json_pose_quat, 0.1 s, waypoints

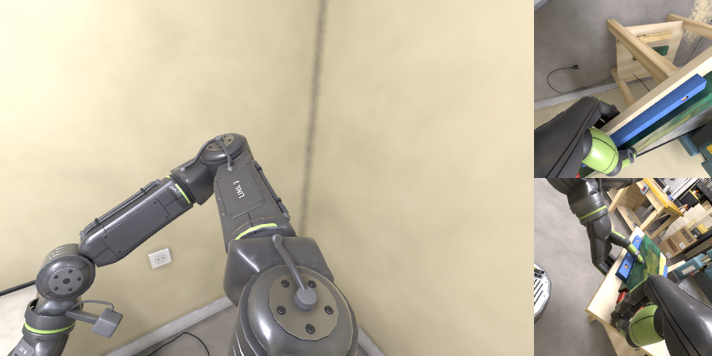R 386 -193 932, 1 0 -100, 27 96 1, 0, tips 13 43 121, 24 48 124, 4 50 126, -10 41 60, -22 40 54. L 417 -56 924, 96 -26 10, -10 2 99, 30, tips 16 -28 124, 22 -73 126, 4 -73 126, -12 -73 122, -27 -70 109. Base. Head -80 30. Camera 40 -94 1435, 15 -85 -50, -98 -17 0
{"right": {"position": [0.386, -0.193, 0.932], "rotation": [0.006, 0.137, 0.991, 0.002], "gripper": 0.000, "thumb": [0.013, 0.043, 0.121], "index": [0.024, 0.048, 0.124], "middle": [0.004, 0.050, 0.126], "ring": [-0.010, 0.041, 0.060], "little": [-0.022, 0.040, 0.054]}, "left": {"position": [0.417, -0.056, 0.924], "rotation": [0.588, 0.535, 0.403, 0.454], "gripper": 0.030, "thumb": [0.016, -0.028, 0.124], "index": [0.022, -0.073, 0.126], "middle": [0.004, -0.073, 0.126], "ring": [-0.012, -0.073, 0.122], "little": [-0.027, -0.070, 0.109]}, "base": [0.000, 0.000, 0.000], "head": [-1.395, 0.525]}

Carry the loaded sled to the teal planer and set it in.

{"right": {"position": [0.385, -0.193, 0.931], "rotation": [0.005, 0.136, 0.991, -0.002], "thumb": [0.012, 0.041, 0.121], "index": [0.025, 0.049, 0.126], "middle": [0.004, 0.051, 0.127], "little": [-0.021, 0.041, 0.053]}, "left": {"position": [0.417, -0.055, 0.928], "rotation": [0.593, 0.529, 0.399, 0.457], "gripper": 0.016, "thumb": [0.016, -0.059, 0.111], "index": [0.020, -0.048, 0.119], "middle": [0.005, -0.058, 0.122], "ring": [-0.013, -0.067, 0.121], "little": [-0.027, -0.068, 0.109]}, "base": [-0.012, -0.039, -0.017], "head": [-1.386, 0.527]}
